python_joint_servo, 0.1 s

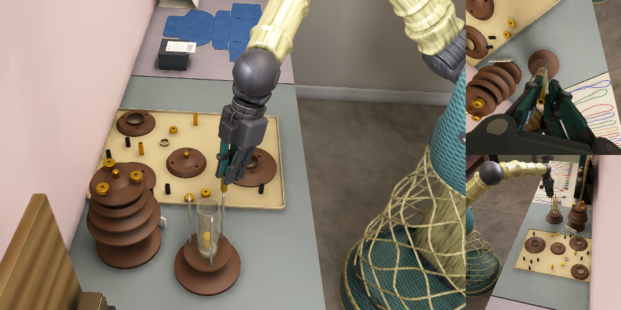R joints 138 22 36 91 -48 -56 -152, 846 -130 1103, 21 5 -98, -21 98 0, 14. Torso joints 601. Base. Camera 1189 420 1765, -39 -62 -69, -87 49 5
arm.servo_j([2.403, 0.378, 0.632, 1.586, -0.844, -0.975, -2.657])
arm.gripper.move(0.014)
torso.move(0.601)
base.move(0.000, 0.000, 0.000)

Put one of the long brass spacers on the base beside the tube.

arm.servo_j([2.400, 0.378, 0.630, 1.588, -0.846, -0.969, -2.655])
arm.gripper.move(0.009)
